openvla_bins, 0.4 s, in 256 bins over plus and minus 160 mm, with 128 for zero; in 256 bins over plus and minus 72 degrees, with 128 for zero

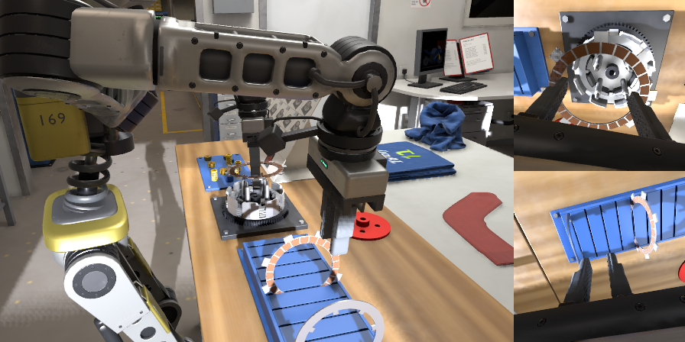R 97 83 501, -2 88 48, -23 -47 85, 22. L -3 -8 920, 6 95 30, 0 -30 95, 81. Base. Camera 468, -2 -93 -37

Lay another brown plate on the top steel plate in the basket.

135 164 116 119 129 126 51 126 131 141 134 124 130 191 128 128 128
